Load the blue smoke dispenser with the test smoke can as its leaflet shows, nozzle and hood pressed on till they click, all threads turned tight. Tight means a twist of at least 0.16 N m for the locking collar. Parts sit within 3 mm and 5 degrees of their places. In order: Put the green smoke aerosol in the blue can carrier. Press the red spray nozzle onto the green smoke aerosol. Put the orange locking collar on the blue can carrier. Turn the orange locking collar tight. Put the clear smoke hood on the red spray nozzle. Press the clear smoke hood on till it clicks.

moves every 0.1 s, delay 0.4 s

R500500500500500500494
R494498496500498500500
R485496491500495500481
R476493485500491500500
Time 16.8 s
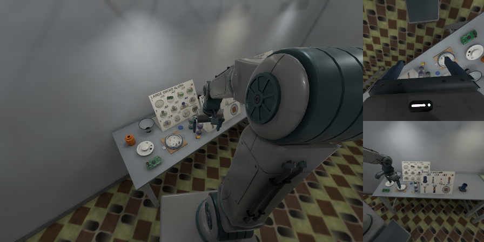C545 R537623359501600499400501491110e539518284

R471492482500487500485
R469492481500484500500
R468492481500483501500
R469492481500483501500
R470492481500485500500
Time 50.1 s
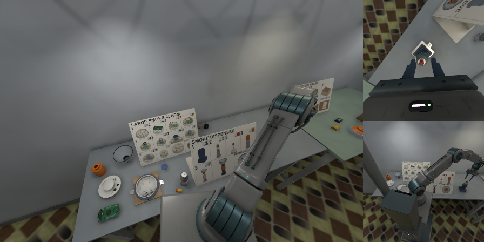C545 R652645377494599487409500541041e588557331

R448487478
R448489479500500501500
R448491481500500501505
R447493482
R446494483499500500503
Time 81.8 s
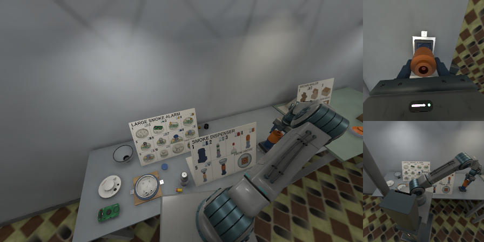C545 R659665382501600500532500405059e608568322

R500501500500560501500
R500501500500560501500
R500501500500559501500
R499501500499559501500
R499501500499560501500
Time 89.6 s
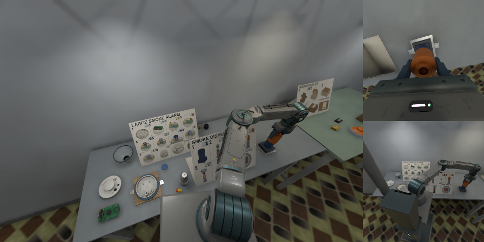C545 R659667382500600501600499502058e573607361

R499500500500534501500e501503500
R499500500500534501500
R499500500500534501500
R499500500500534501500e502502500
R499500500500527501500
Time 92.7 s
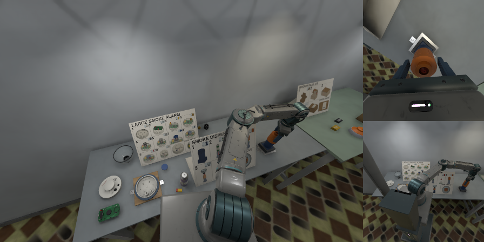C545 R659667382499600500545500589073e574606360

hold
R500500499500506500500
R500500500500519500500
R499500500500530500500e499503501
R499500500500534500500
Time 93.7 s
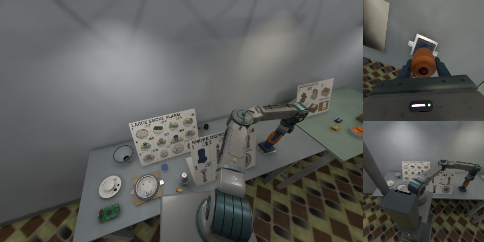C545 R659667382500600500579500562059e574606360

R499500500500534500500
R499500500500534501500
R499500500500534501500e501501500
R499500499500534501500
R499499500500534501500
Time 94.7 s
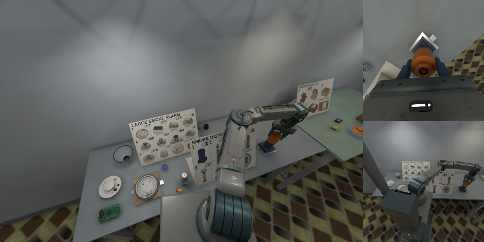C545 R659667382501600501583500444059e573608361

hold
hold
R499499500500500501514
hold
hold
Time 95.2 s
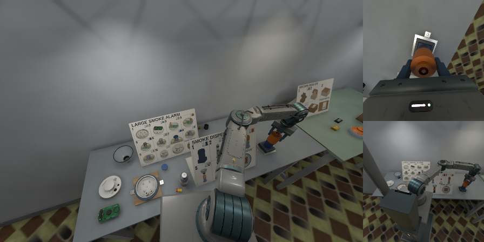C545 R659667382501600500562500422059e573608361

R500500499500500500500
R500500500500489500500
R500500500500466500500e501503500
R501500500500448499500
R501501500500441499500e501500500
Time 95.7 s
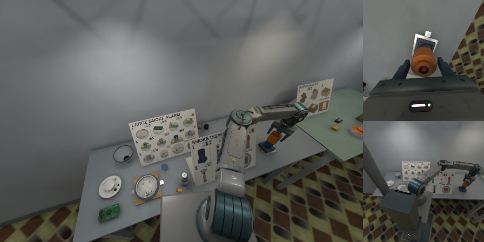C545 R659667382500600500562500422073e573607361

R499500500500440500500
R499499500500440500500e500497499
R500499500500440500500
R500500499500441500500e501498499
R500499500500441499500e500500501
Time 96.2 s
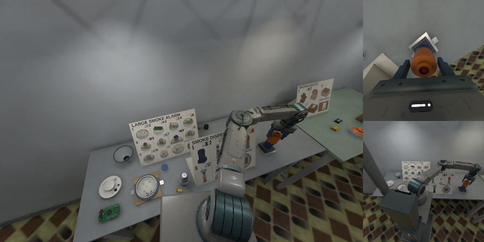C545 R659668382500600500600500497073e574607361

R500500500500440499500
R499501500500451500500
R500501499500474500500e501501500
hold
hold
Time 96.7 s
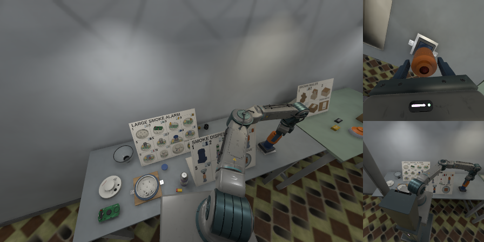C545 R659668382500600500548500588073e574606360

hold
R500499500500500500481
hold
hold
hold
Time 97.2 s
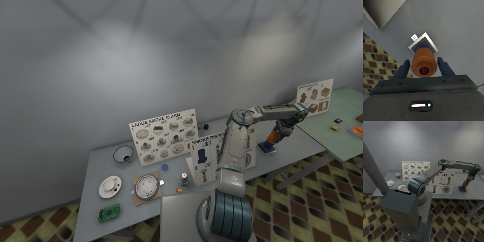C545 R659668382500600500527500596073e574606361

R500500500500507500500
R500500500500520500500
R500500500501530501500
R500500500501533501500e500501499
R500500500500534500500
R500500500500534500500e500505501
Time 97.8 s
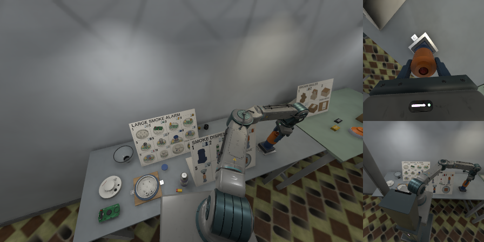C545 R659668382500600500534500594059e574606360

R500500500500534500500
R500500500500534500500
R499499500500533500500e499502501
R499499499500533501500
R499499499500534501500
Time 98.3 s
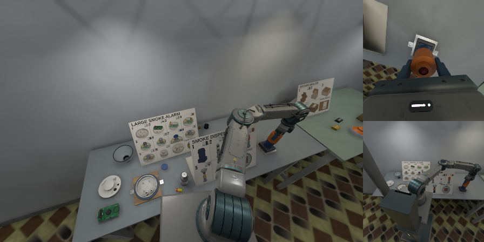C546 R659667382500600501582500558059e574606360

R499499499500534501500e501501500
R499499500499534501500
R499500500499534501500
R499499500500534501500e501502500
R499499500500533501500
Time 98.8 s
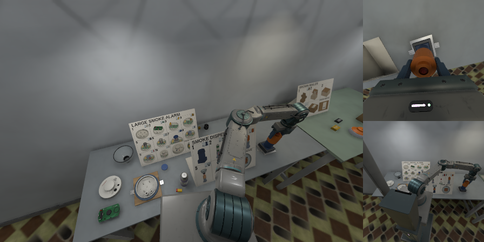C545 R659667382500600501600500493059e573607361

R499499500500527501500
R499499500501515500500
hold
hold
R500500500500500500500
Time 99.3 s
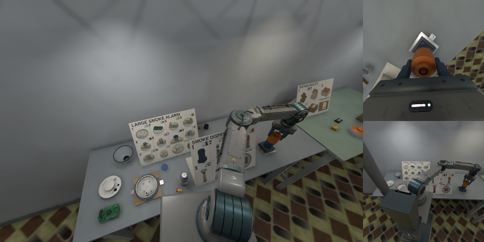C545 R659667382501600500581499442059e573608361

hold
hold
hold
hold
R500500500500513500500
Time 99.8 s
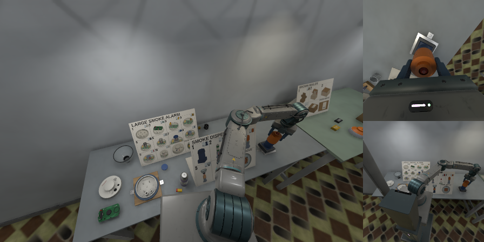C545 R659667382501600500577499436059e573608361

R499500500500525500500
R499500500500528500500e501502501
R500499500500523500500
R500500499500514500500
hold
hold
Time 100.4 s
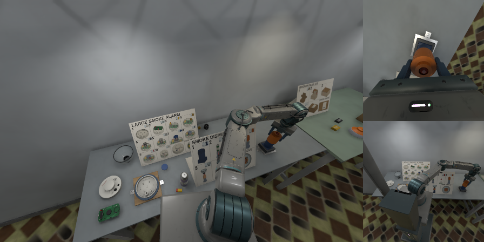C545 R659668382501600500557499418059e573608361

hold
R500500500500502500517
hold
hold
hold
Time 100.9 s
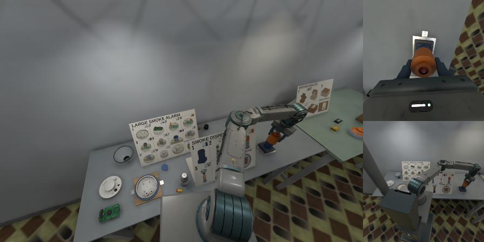C545 R659668382501600500548499412059e573609361

hold
hold
R499487500
R499473499500499500500
R494461496501494500500e495480501
R487457492501488501500e488478502
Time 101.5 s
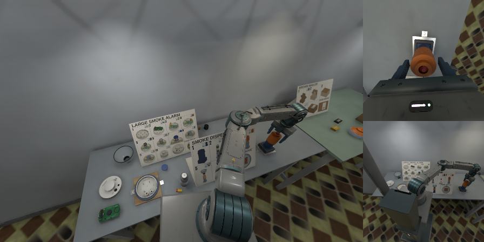C545 R659668382501600500546499411076e573609361

R477457487501484501500
R467461483500482500497
R459466482500480500500
R455470482500479501500e456478503
R453474482500478502500e456482501
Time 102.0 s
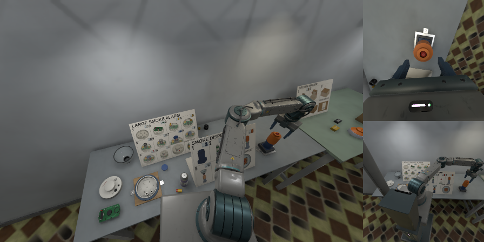C545 R654650379500600501559501419076e567598362

R451477483500478502495e455483499
R448480485500477501500e453483497
R447483486499475501500e451483494
R446486487499474501500e450483490
R445488488499474502495e450484487
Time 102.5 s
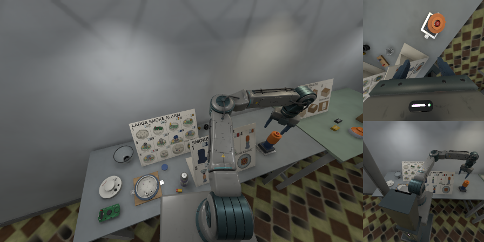C545 R630634370498600503585503447068e544586363

R444490489499473502500e450486484
R444492490499472502496e450486480
R444494490499472502500e449488476
R444495491499472502497e450489473
R443497492499471502500e450491470
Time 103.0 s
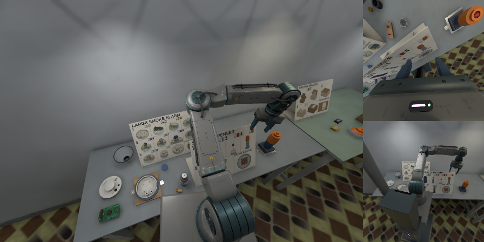C545 R601627363495600502600505492063e517578357

R443498493499470502497e451493466
R443499493498470502500e453495463
R443500494498470501497e455496459
R443502495498470501500e457498457
R443503494498469502497e461499455
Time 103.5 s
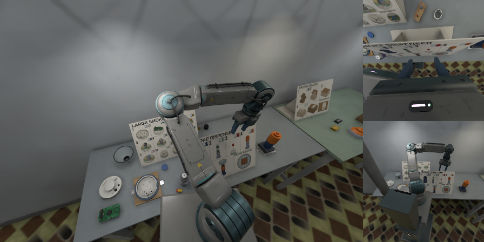C545 R572625358492600497590508543053e490572342

R444503495498469502500e465500454
R445504495498469501497e469501453
R445506496498470501500e472503453
R444507497498470501497e477504455
R444507498498469501500e481504456
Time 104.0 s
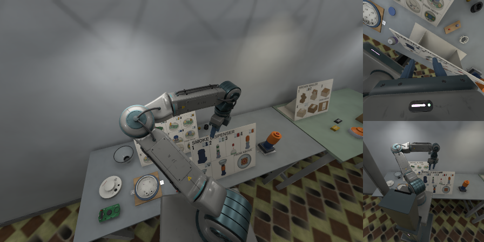C545 R542625355494599490552512584047e468571318

R445508497498469501500e484504458
R445509497498470501500e487504461
R446509498499470500496e490505464
R446510499499470500500e493505469
R446511500498471500500e494506472
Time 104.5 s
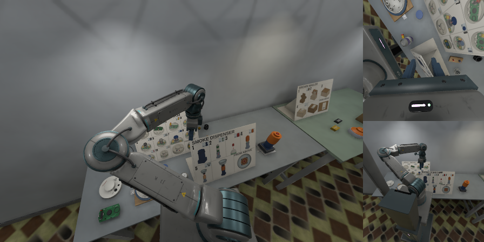C545 R512629353501599485498515599041e456574294

R446512500498471500500e495507477
R446512500499471500500e495508479
R446513500499472500500e496507483
R447514500499472499497e496509487
R447515501499473499497e496510490
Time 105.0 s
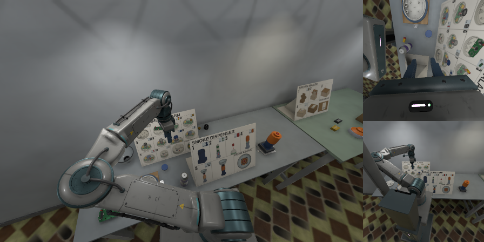C545 R483635353510598484447519583037e452577278

R447515501500474499500e496511493
R447515501500474500500e496512497
R448516501499475500500e496513500
R448518501499476499500e496514504
R448519502500477499500e496516506
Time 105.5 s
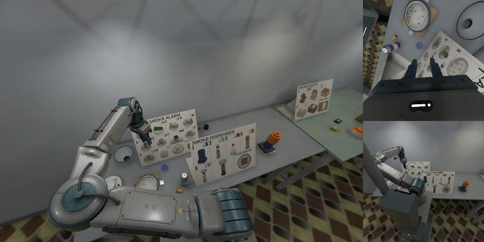C545 R455642353519598490414522546034e450582271

R448520502500477500500e496518509
R449521501500478500500e496519512
R450523500501480500500e496519514
R452526500501481500500e496522518
R459529499500483500500e498523517
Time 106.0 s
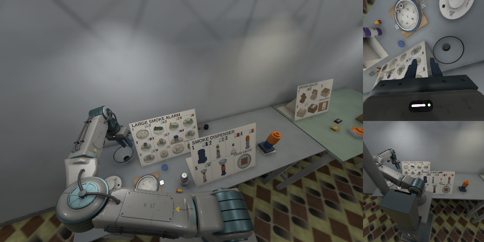C545 R427652354524597499403524503034e447591274

R468531499500486500500e498524516
R481529499501490500500
R492524500501493500500
R498514501
R500504501500499501500
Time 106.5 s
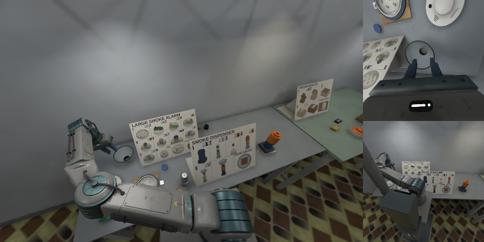C545 R403666353525597507408526471034e446603282

hold
hold
hold
hold
hold
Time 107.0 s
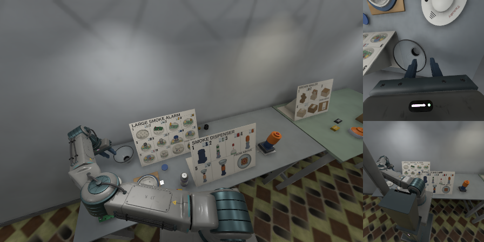C545 R401673353524597509410526465034e446606283

R501500501
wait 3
R499509501500500500496
R499518502
R501525503
R504526503
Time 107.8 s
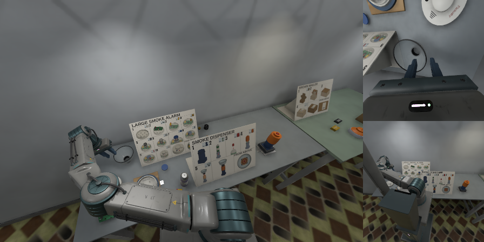C545 R401673353524597509410526465034e446606283

R505523502
R505518502
R503510501
Re499506500
hold
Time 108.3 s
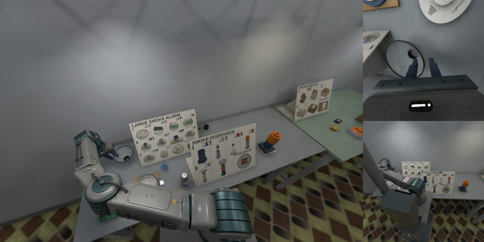C545 R402685355524597509410526465030e446612284

R500499500500500500470
hold
hold
R500500500
hold
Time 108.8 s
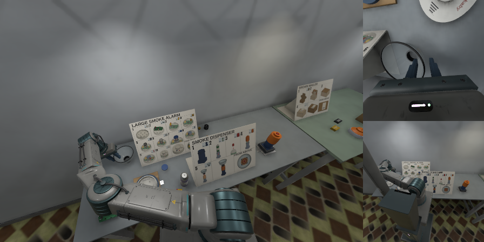C545 R403687355524597509410526465012e446614284

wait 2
R500487500
R500473498500501500500
R500461491500504500500e499480491
R501455484500506499500e500479484
R505451480500507499500
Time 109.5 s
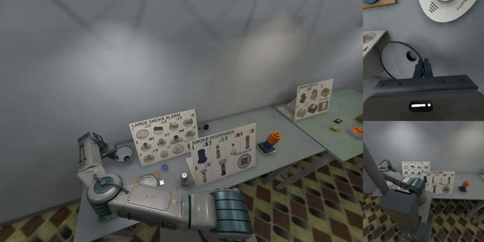C545 R403685355524597509410526465003e446613284

R511450478500509500500
R519452479500510500500
R526454481500510499500e505472472
R533457484499510499500e507474473
R538460488500511499500e509474474
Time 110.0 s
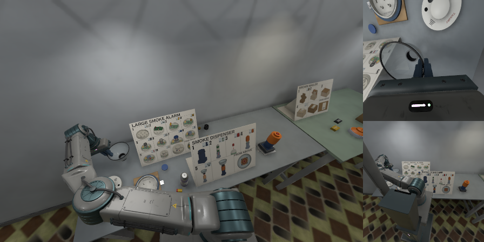C545 R405662347525597507406526476003e446599275

R544464491500512499500e509475478
R547468494500512499500e509477482
R549472497500512499500e509480486
R551475500500512499500e509482490
R553477502500513499500e508483494
